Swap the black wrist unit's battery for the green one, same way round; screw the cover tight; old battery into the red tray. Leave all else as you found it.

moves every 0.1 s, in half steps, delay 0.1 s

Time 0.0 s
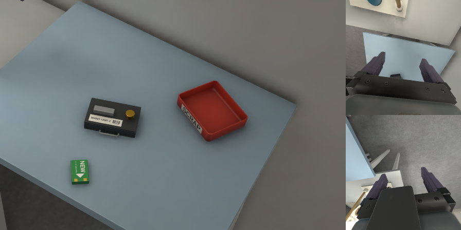C550 R405707376500600500454500411094e320673353 L435707475500600500546500589094e352678453

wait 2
Re506500486
Re510498476
Re511496477
Re513496481
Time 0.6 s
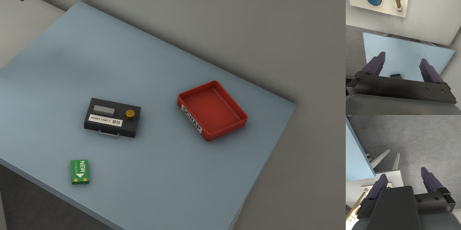C550 R405707376500600500454500411094e322673349 L435707475500600500546500589094e352678453

Re515496481
Re514494483
hold
hold
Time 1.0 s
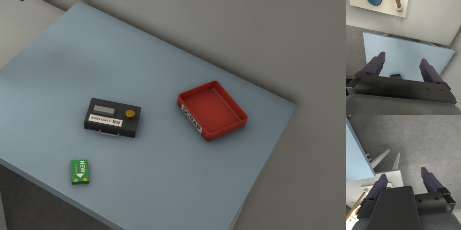C550 R405707376500600500454500411094e324672346 L435707475500600500546500589094e352678453

hold
hold
hold
B503502498
B511509492
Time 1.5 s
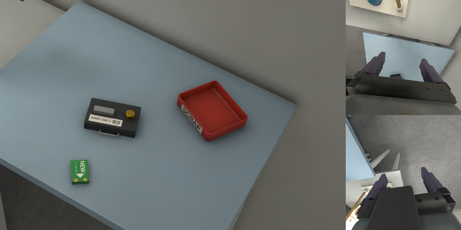C550 R405707376500600500454500411094e325672346 L435707475500600500546500589094e352678453

B523517484
B533524477
B541529472
B546533468
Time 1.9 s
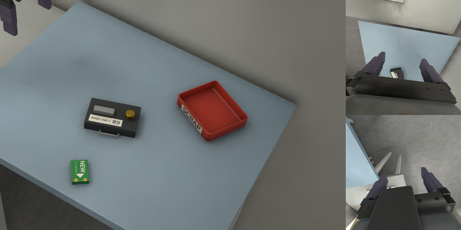C550 R420707372500600500448500415094e337672348 L456707469500600500552500585094e371678452

B548534466
B547534467
B544531470
B537527474
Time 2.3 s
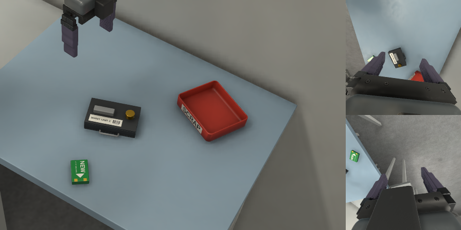C550 R442707365500600500440500420094e357672348 L488707457500600500560500580094e401678449

B528520480
B518513487
hold
hold
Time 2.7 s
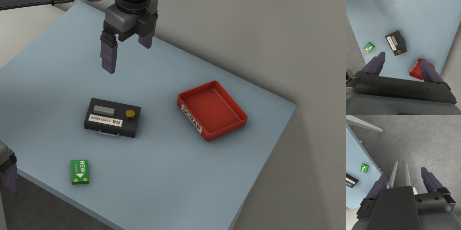C550 R451707360500600500436500423094e365672348 L501707451500600500564500577094e414678447

hold
hold
hold
hold
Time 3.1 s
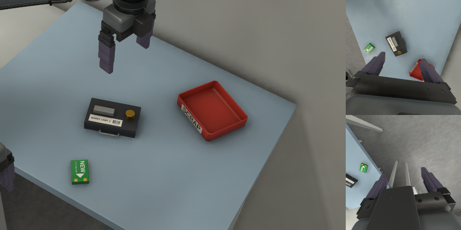C550 R450707361500600500436500423094e364672348 L500707451500600500564500577094e413678447

hold
hold
R500510500e500510500 L500510500e500510500
R500526500e500526500 L500526500e500526500
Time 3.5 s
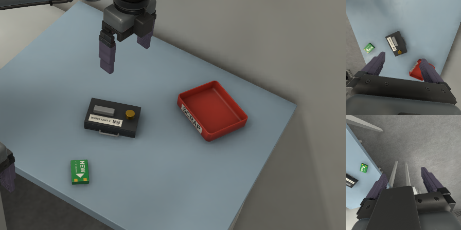C550 R450708361500600500436500423094e365673348 L500708451500600500564500577094e413679447

R500538500e500538500 L500538500e500538500
R500538500e500540500 L500538500e500540500
R500526500e501530498 L500526500e500530500
R500510500 L500510500
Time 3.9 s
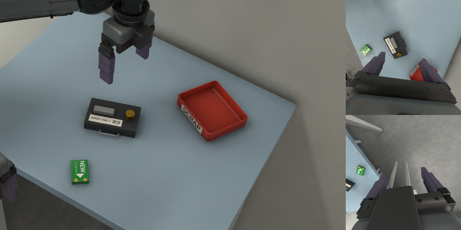C550 R450715361500600500436500423094e365681348 L500716451500600500564500577094e413687447

hold
hold
hold
hold
L501506498500526500460
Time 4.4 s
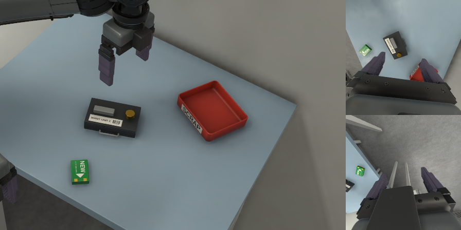C550 R450715361500600500436500423094e365681348 L500716451500600500564500577094e413687447

L503512495500554500460
L504518493500574500460
L506520494500588500500
L506522494500594500500
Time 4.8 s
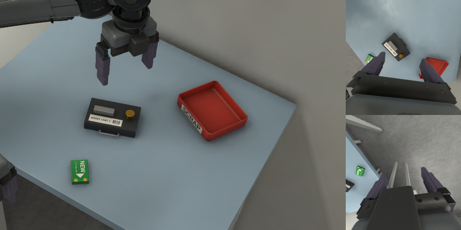C550 R450715361500600500436500423094e365681348 L501719450500600500591500542093e414687442

L507522493500594500460
L505522492500596500463
L504520493500596500500
L506520494500596500500
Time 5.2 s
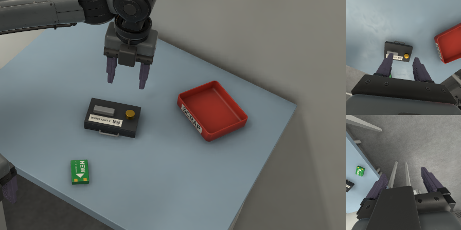C550 R450715361500600500436500423094e365681348 L502724449500600500595500470053e416686438

L507522493500596500500
L507522493500594500500
L504522493500594500500
L504522493498596499500
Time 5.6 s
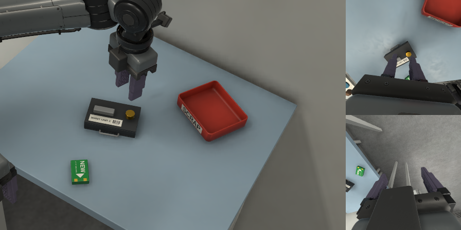C550 R450715361500600500436500423094e365681348 L503728447500600500550501413034e419686436

L507520493498596499500
L507520493500594500500
L506520494500588500500
L505514496500566500500
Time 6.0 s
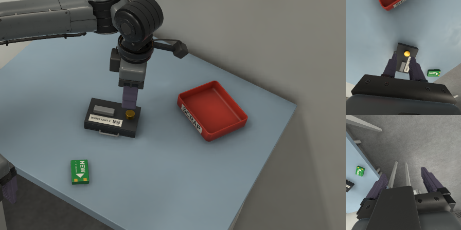C550 R450715361500600500436500423094e365681348 L505733446500600500479500402034e422685435

L501508498500542500500
L500504500500520500500
L500502500
hold
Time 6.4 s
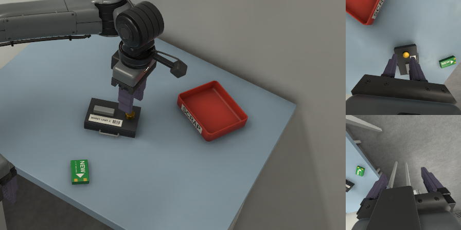C550 R450716361500600500436500423094e365681348 L505735445500600500453500412034e424685435

hold
L502508494
L503516488
L500526488
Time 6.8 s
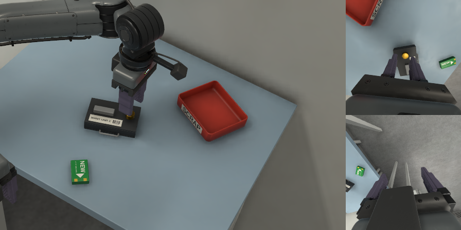C550 R450716361500600500436500423094e365681348 L505737444500600500453500412034e423685437

L500530493
L500524496
L501514498
L500508500
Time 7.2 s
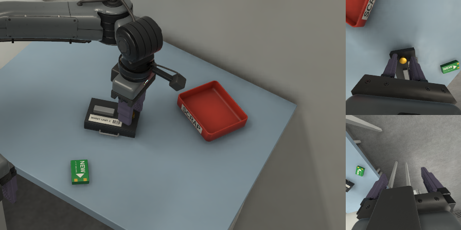C550 R450715361500600500436500423094e365681348 L505742443500600500453500412034e423686443

hold
hold
L500500500500500500466
hold
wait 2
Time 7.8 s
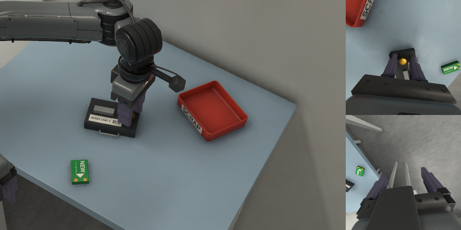C550 R450716361500600500436500423094e365681348 L505742443500600500453500412034e423686443

hold
hold
hold
hold
L501504498500484500500
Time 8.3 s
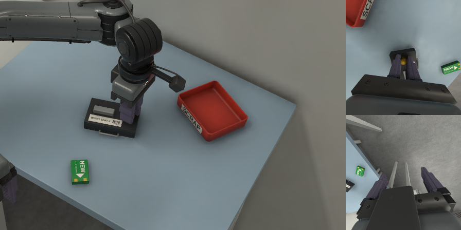C550 R450716361500600500436500423094e365681348 L505742443500600500453500412018e423686443

L501508498500462500500
L501508498500432500500
L501508498498406499500
L501508498499394497500
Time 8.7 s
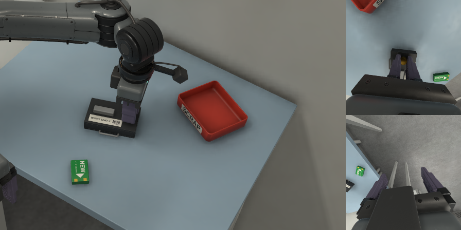C550 R450716361500600500436500423094e365681348 L505742443499600500500500400018e421686444

L501506498501390498500
L501506498500390500500
L501506498500390500500
L501506498500390500500
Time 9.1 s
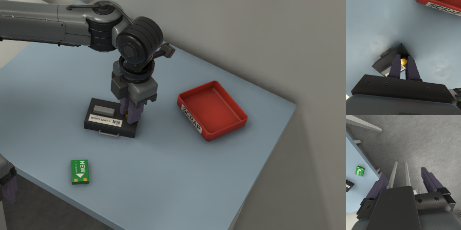C550 R450716361500600500436500423094e365681348 L505742443499600500574501433018e417687447

L501506498501390498500
L501504498501390498500
L501504498498390499500
L501504498498390499500
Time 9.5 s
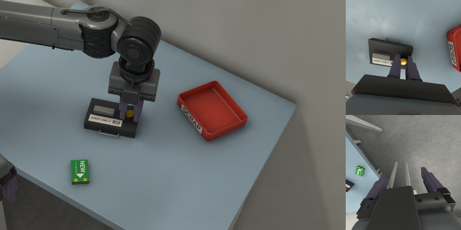C550 R450716361500600500436500423094e365681348 L505742443500600500600500510018e415687449

L502504497500390500500
L502504497500392500500
L502504497501390498500
L501504498501390498500
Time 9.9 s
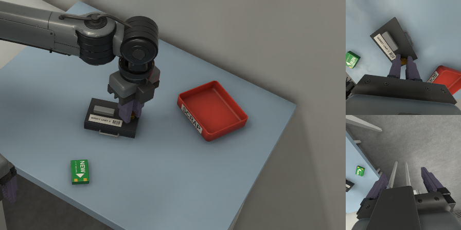C550 R450716361500600500436500423094e365681348 L505742443500600500559500580018e416687451

L501504498500390500500
L501504498500390500500
L503504499501390498500
L503504499501390498500
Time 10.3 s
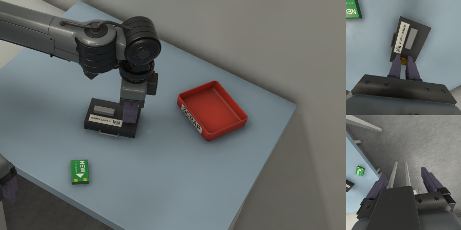C550 R450716361500600500436500423094e365681348 L505742443499600500481500598018e418687453

L503504499500390500500
L503504499500390500500e527498503
R500500500 L503504499501390498500
L501504498501392498500
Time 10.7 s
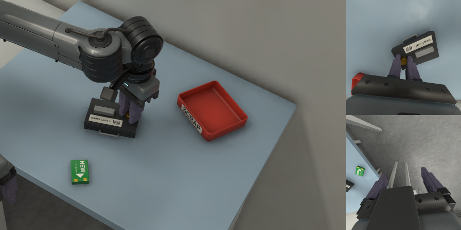C550 R450716361500600500436500423094e365681348 L505742443500600500414500551018e423686455

L500504500500392500500
L500504500500390500500e514498497
L500504500500390500500e502500494
L500504500500390500500e499502494
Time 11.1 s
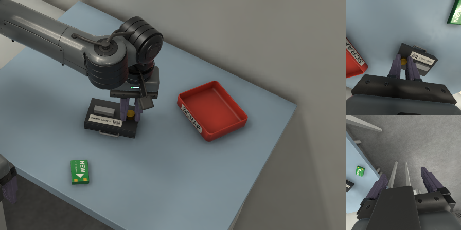C550 R450716361500600500436500423094e365681348 L505742443500600500404500471018e426686455

L500504500500390500500e499502494
L500504500500390500500e499500494
L500504500500390500500e499500494
L500504500500390500500e499500494
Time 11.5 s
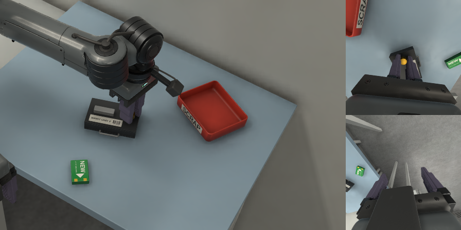C550 R450716361500600500436500423094e365681348 L506742443500600500457500410018e426686455

L498504499500398500512e500500496
L498504499500436500500
L498504499500476500500
hold
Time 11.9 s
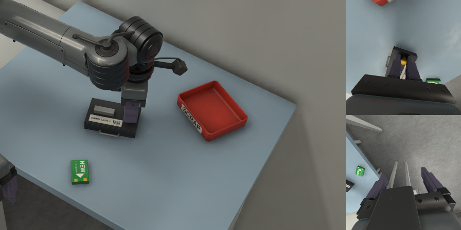C550 R450716361500600500436500423094e365681348 L506742443500600500505500400018e427686456

hold
hold
hold
hold
L500500500500548500500
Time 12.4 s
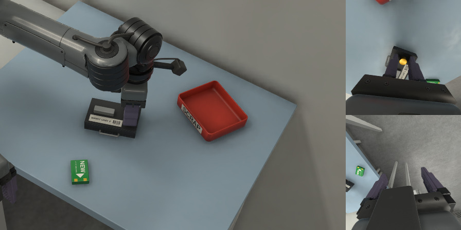C550 R450715361500600500436500423094e365681348 L505743443500600500505500400030e427686455

L500500500500594500500
L500500500500606500500
L500500500500608500500
L500500500500608500500
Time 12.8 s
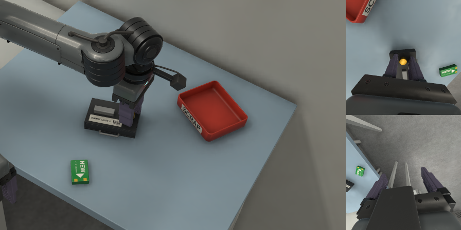C550 R450716361500600500436500423094e365681348 L505743443500600500442500418030e422686454

L500500500500606500500
L500500500498606499500
L500498500498608499500
L500500500500608500500
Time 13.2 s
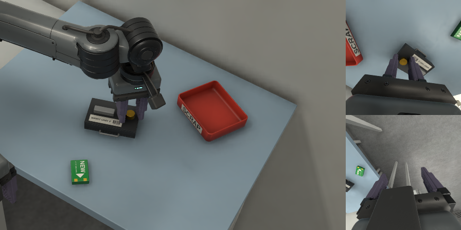C550 R450716361500600500436500423094e365681348 L505743443500600500401500488030e418687453

L500500500500608500500
L500500500498608499500
L500500500500606500500
L500500500500606500500
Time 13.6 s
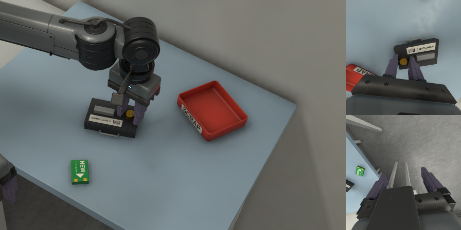C550 R450716361500600500436500423094e365681348 L505743443500600500425500566030e416687451

L502498501500608500500
L500498500500608500500
L500500500500606500500
L500500500500608500500
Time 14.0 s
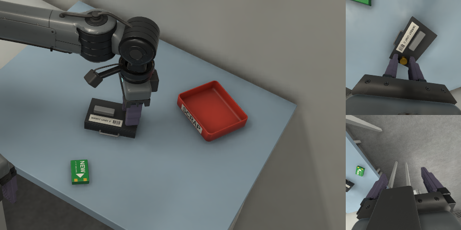C550 R450716361500600500436500423094e365681348 L505742443500600500498500600030e415687449

L500500500500608500500
L500500500499608502500
L500500500499608502500
L501498498500606500500e520498484
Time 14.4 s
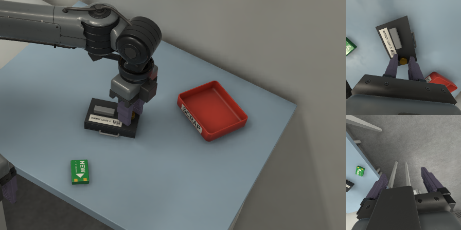C550 R450716361500600500436500423094e365681348 L505742443500600500573500569030e417687446

L500500500500606500500
L500500500500608500500
L500500500500608500500
L500498500500608500500
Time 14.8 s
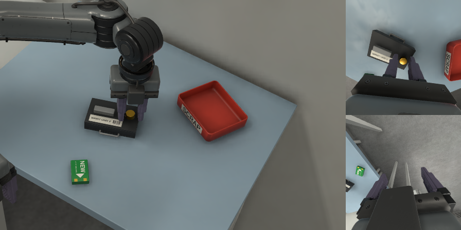C550 R450716361500600500436500423094e365681348 L505742443500600500600500492030e422686444

L500500500500606500500
L500500500500608500500e514496492
L500500500500608500500e505498496
L500500500500608500500e501500498
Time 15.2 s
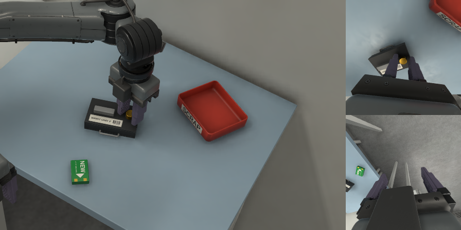C550 R450715361500600500436500423094e365681348 L505742443500600500561500421030e425686442

L500500500500606500500e500500500
L500498500500608500500e500500500
L500498500500602500500e501500498
L500500500500562500500
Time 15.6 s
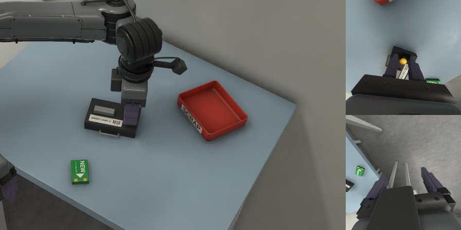C550 R450716361500600500436500423094e365681348 L505742443500600500484500401030e425686442

L500500500500520500500
hold
L500500500500500500470
hold
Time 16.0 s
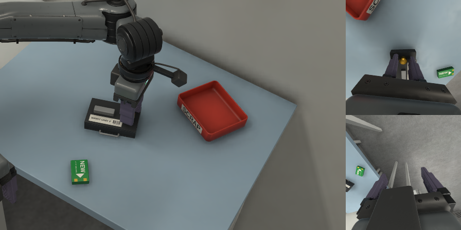C550 R450716361500600500436500423094e365681348 L505742443500600500466500406030e425686442

hold
hold
hold
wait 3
L500500500500498500500
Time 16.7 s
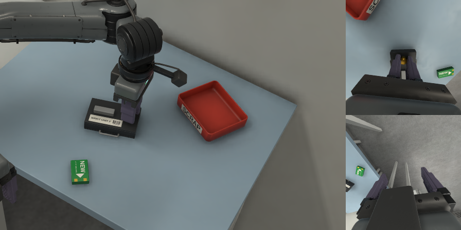C550 R450716361500600500436500423094e365681348 L505742443500600500467500406018e425686442

L500504500500484500500
L500506500500464500500
L500506500500432500500
L500506500500404500500
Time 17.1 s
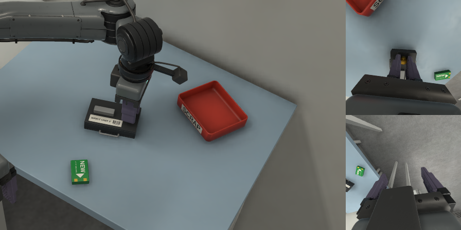C550 R450716361500600500436500423094e365681348 L505742443500600500486500401018e423686443

L500506500500394500500
L500506500500390500500
L500506500500390500500
L500506500500390500500
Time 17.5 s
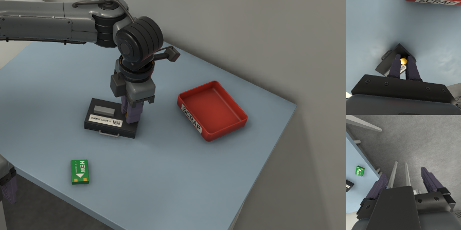C550 R450716361500600500436500423094e365681348 L506742443500600500562500422018e419687445

L500506500500390500500
L500506500500390500500
L500506500500390500500
L500506500500390500500
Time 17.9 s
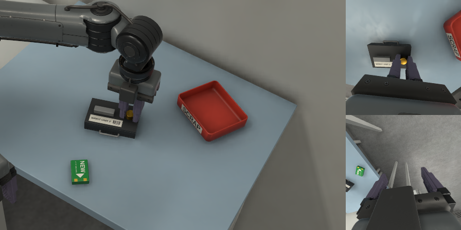C550 R450716361500600500436500423094e365681348 L505742443500600500600500493018e416687447

L501506498500392500500
L501506498500390500500
L501506498500390500500
L501506498500390500500
